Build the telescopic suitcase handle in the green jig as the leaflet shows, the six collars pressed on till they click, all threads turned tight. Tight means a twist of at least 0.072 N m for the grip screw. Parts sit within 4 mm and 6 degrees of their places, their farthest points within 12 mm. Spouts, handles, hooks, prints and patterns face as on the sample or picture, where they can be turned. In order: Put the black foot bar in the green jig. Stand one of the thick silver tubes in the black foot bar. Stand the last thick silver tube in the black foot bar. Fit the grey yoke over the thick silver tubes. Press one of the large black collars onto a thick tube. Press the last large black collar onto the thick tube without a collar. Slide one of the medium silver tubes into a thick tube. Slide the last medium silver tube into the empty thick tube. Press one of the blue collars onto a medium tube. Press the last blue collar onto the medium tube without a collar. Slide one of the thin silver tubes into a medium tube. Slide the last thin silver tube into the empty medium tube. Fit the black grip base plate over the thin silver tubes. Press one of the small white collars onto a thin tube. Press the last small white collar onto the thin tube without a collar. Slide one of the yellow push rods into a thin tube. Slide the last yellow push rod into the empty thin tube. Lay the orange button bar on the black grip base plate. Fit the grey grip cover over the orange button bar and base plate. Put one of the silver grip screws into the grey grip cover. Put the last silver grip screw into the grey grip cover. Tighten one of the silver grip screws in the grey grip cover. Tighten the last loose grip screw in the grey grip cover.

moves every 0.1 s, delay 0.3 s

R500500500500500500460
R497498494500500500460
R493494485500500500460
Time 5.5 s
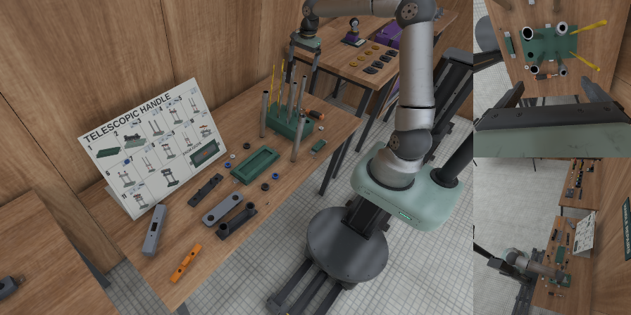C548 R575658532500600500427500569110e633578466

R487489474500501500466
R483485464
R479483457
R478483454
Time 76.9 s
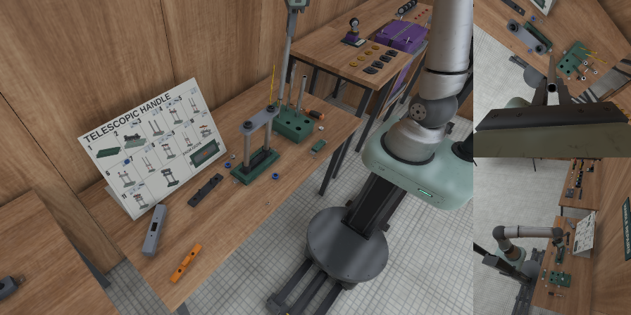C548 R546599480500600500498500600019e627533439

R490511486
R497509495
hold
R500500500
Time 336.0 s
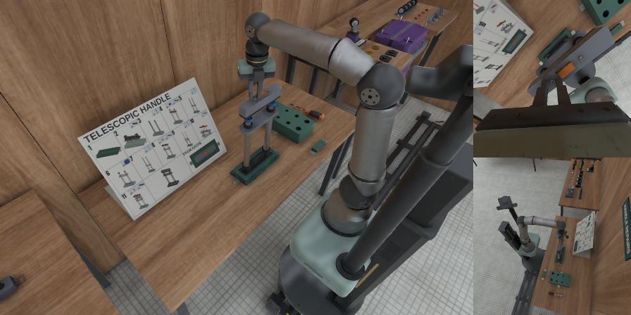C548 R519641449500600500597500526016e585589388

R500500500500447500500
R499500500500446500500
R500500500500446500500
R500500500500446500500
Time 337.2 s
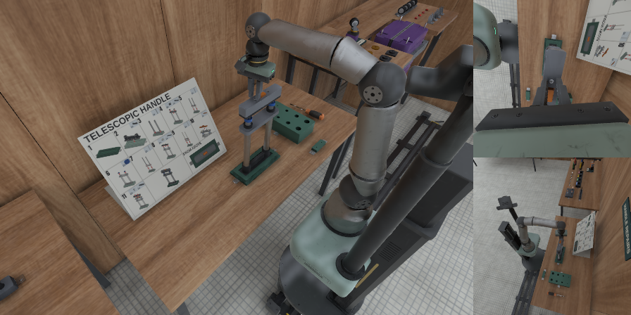C548 R519641449500600500410500545016e587589389

hold
hold
R500500500500500500484
hold
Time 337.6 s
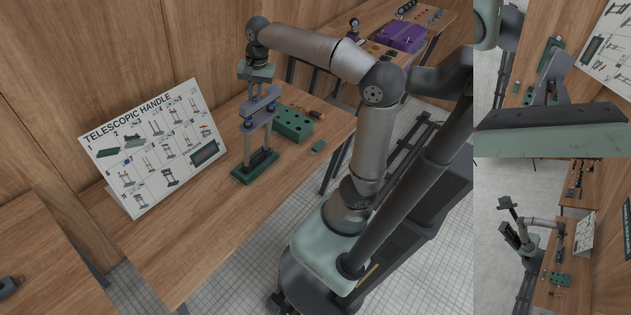C548 R519643449500600500403500525016e587589390

hold
hold
R500500500500507500500
R500500500500527500500
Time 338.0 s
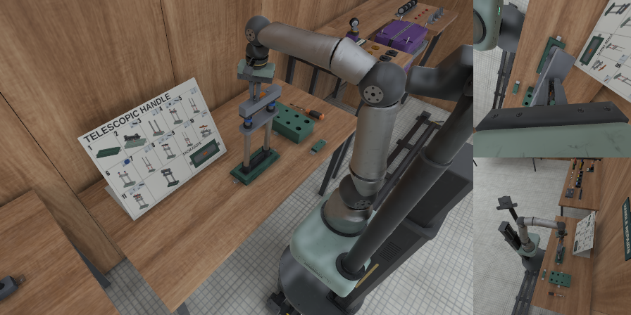C548 R519643449500600500403500525008e587589390

R500500500500544500500
R500500500500551500500e497500497
R500500500500552500500
R499500499500552500500
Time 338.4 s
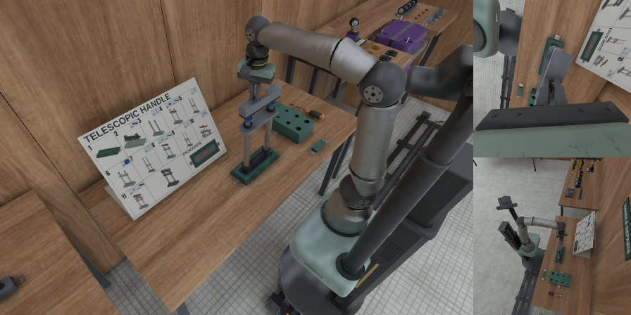C548 R519643449500600500409500542008e587589390

R500500500500552500500
R500500500500552500500
R500500500500553500500
R500500500500553500500
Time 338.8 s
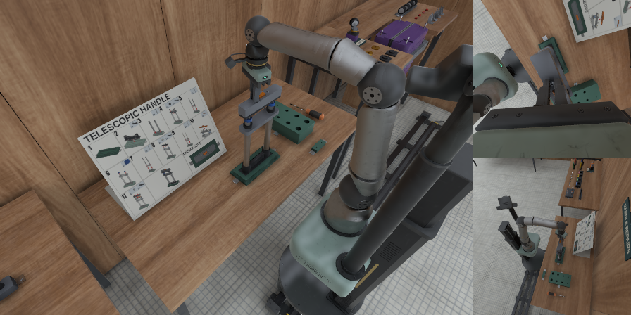C548 R519643449500600500465500594008e586589389

R500500500500552500500
R500500500500552500500
R500500500500552500500e497501496
R500500500500552500500
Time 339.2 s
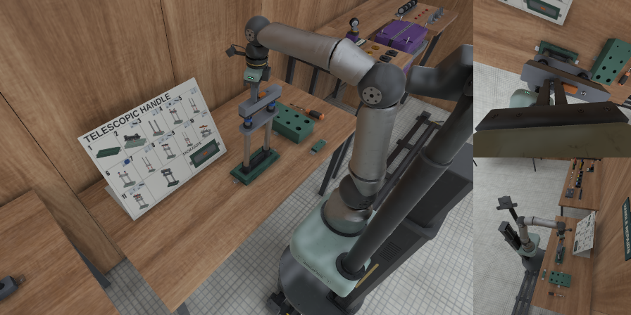C548 R519643449500600500543500590008e586589388

R500500500500552500500
R500500500500553500500
R500500499500553500500
R500499500500552500500
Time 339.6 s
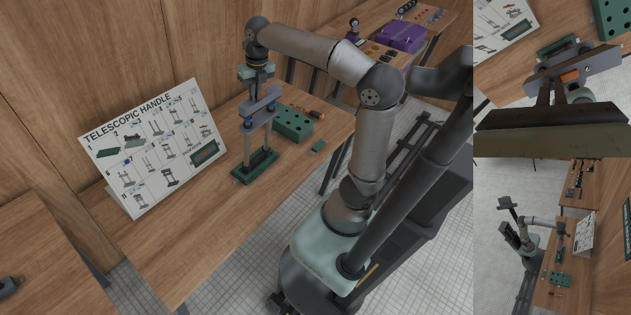C548 R519643449500600500594500534008e585589387

R500499501500552500500e496500496
R500500500500552500500
R500500500501552500500
R501500500501553500500e496501495
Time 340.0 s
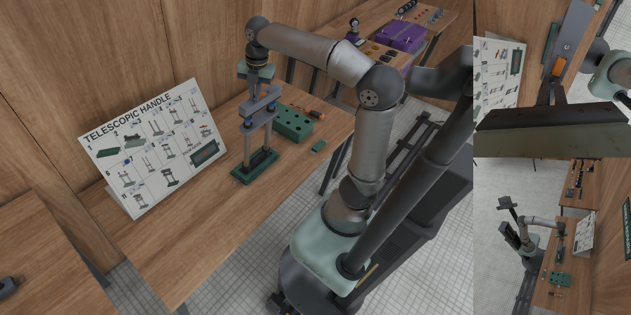C548 R519643449500600499585500447008e584590386

R500500500500546500500
R499500500500526500500
hold
hold
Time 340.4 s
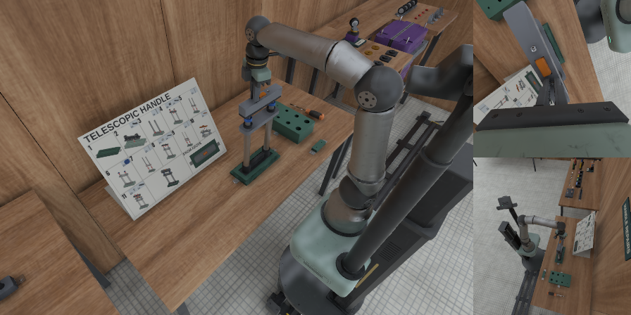C548 R519643449500600500531500405008e583590385

R500499499500500500510
R500499500500500500508
hold
R500500500
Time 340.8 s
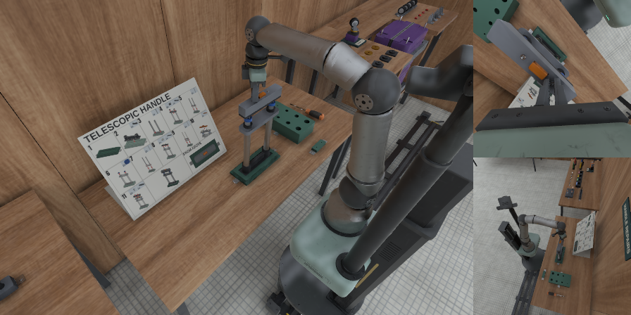C548 R519643449500600500509500400008e582590384

hold
R500497500500494500500
R500493500500486500500
R501494500500472500500
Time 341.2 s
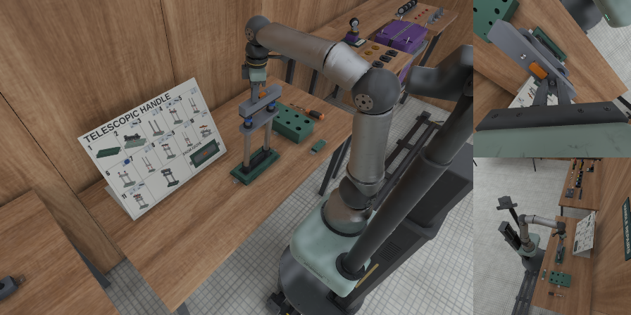C548 R519643449500600500509500400016e582590384

R501497500500457500500
R500500500500448500500
R499500500500446500500
R500500500500446500500
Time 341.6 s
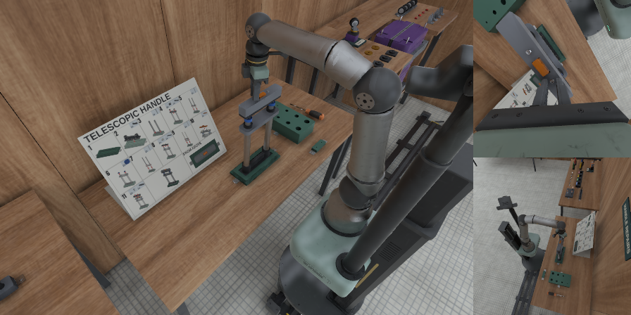C548 R519641449500600500540500408016e583590386

R500500500500447500500
R500500500500447500500
R500500500500446500500
R500500500500446500500
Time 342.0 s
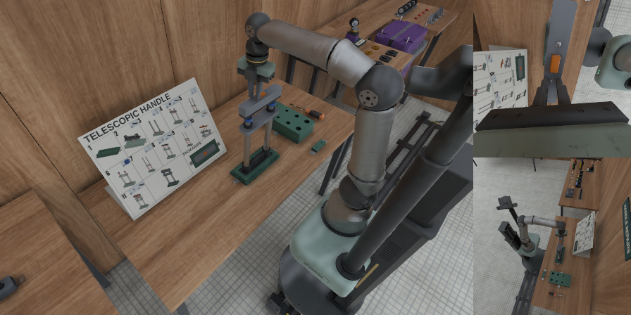C548 R519641449500600500590500456016e584589387

R500500500500446500500
R500500500500446500500
R500500500500446500500
R500500500500446500500
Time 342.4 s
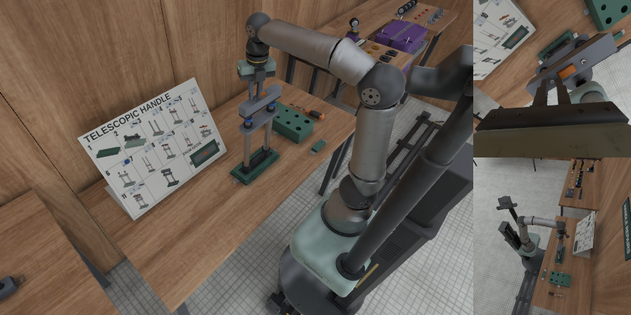C548 R519641449500600500594500535016e586589388

R500500500500447500500
R500500500500447500500
R500500500500446500500
R500500500500446500500
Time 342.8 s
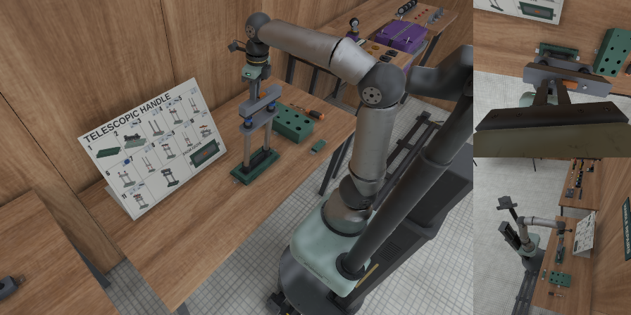C548 R519641449500600500538500592016e586589389

R500500500500446500500
R500500500500446500500
R500500500500447500500e498500498
R500503500500457500500
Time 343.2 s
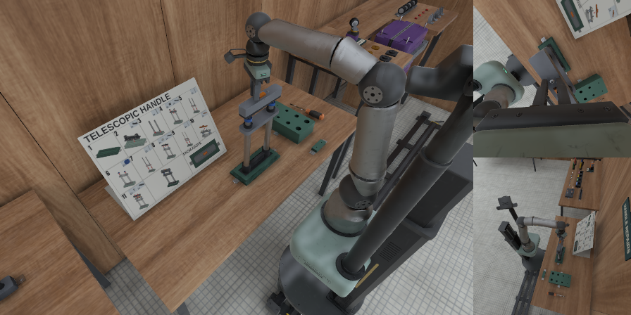C548 R519641449500600500459500591016e587589389

R499507499500471500500
R501507501500484500500
hold
hold
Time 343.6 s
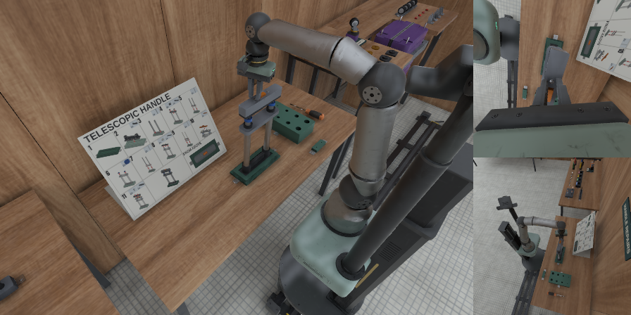C548 R519641449500600500408500539016e586589389

R499500500500500500484
hold
R500500500
hold
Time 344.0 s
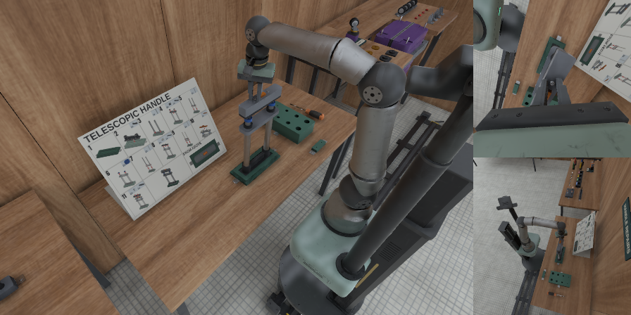C548 R519643449500600500403500525011e586589389

R500500500500501500500
R500500500500516500500
R500500500500537500500
R500500500500549500500
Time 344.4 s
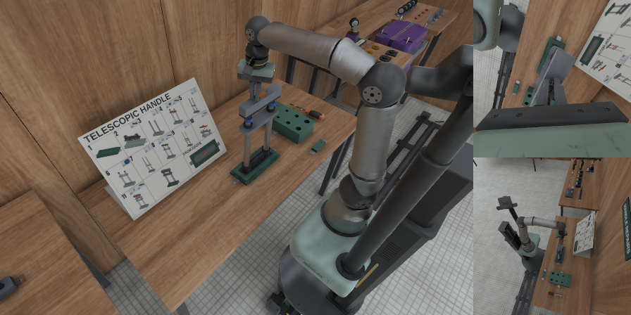C548 R519643449500600500403500526007e586589389

R500500500500552500500
R500500500500552500500
R500500500500553500500
R500500500500553500500
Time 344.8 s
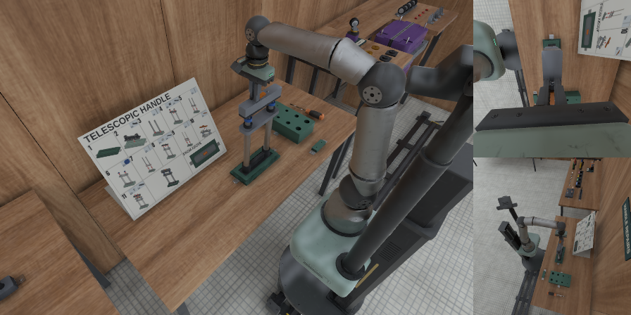C548 R519643449500600500432500573007e586589389

R500500500500552500500
R500500500500552500500
R500500500500552500500e496501496
R500500500500552500500
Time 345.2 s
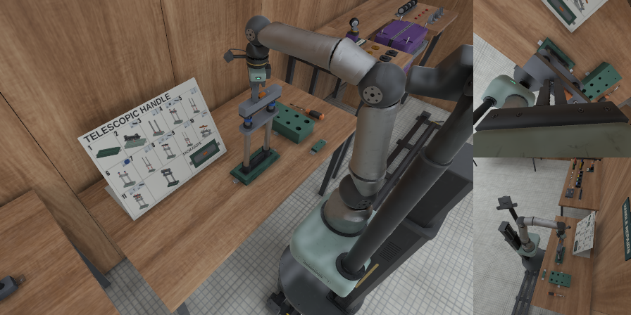C548 R519643449500600500504500600007e586589389

R499500499500552499500
R501500500500553500500
R500500500500553500500
R500500500500552500500
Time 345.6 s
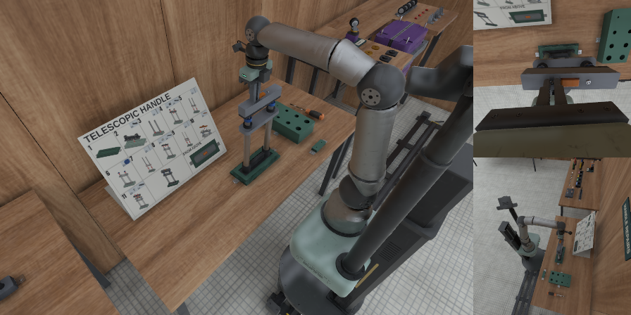C548 R519643449500600500574500567007e586589388

R499500500500552500500
R500500500500553500500
R500500500500552500500
R500500500500552500500e496500496
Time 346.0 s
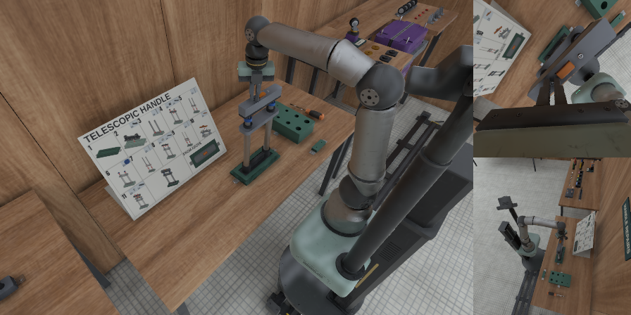C548 R519643449500600500600500494007e585589387

R500500500500553500500
R500500500500553500500
R501500500500551500500
R500500500500536500500
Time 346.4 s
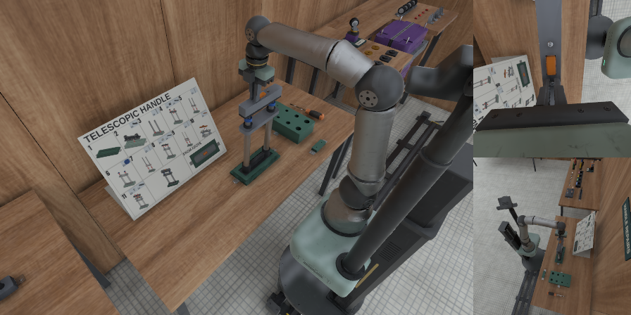C548 R519643449500600500566500425007e584590387

R500500500500515500500
hold
R500500500
R499500500500500500500
